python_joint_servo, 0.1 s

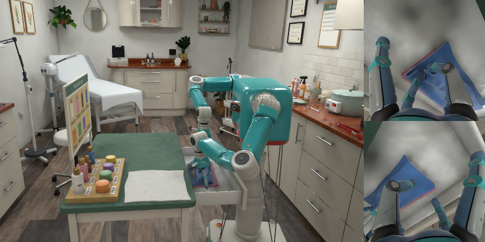R joints 95 12 -94 99 88 -69 -83, 308 54 815, -1 0 -100, -99 -17 1, 48, tips 0 -31 123, 96 0 108, 0 31 123, -92 0 112. L joints 23 54 -39 123 -118 100 68, 306 282 750, -13 -2 -99, 97 18 -14, 7, tips 0 15 121, 84 0 118, 0 -5 119, -82 0 119. Torso joints 400. Base. Camera 364 1537 1426, 4 -96 -29, -100 -5 2
right.servo_j([1.660, 0.206, -1.633, 1.736, 1.532, -1.204, -1.454])
right.gripper.move(0.048)
right.move_thumb(0.000, -0.031, 0.123)
right.move_index(0.096, 0.000, 0.108)
right.move_middle(0.000, 0.031, 0.123)
right.move_ring(-0.092, 0.000, 0.112)
left.servo_j([0.410, 0.935, -0.674, 2.153, -2.055, 1.749, 1.180])
left.gripper.move(0.007)
left.move_thumb(0.000, 0.015, 0.121)
left.move_index(0.084, 0.000, 0.118)
left.move_middle(0.000, -0.005, 0.119)
left.move_ring(-0.082, 0.000, 0.119)
torso.move(0.400)
base.move(0.000, 0.000, 0.000)

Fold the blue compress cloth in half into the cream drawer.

right.move_index(0.097, 0.000, 0.108)
right.move_ring(-0.096, 0.000, 0.108)
left.servo_j([0.409, 0.936, -0.674, 2.154, -2.056, 1.749, 1.181])
left.move_thumb(0.000, 0.014, 0.122)
left.move_middle(0.000, -0.006, 0.121)
left.move_ring(-0.085, 0.000, 0.117)
